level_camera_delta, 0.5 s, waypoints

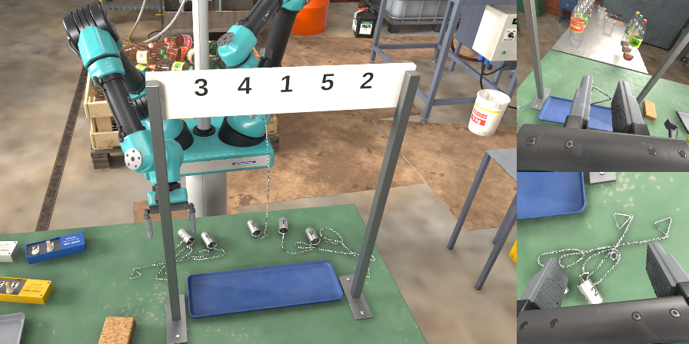R -182 821 845, 14 82 -55, -97 0 -25, 94. L 28 530 956, 20 6 -98, -98 -8 -20, 26. Camera 910, 3 60 80, 100 -4 0

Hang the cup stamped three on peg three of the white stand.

R500500500 L495340487457494487494
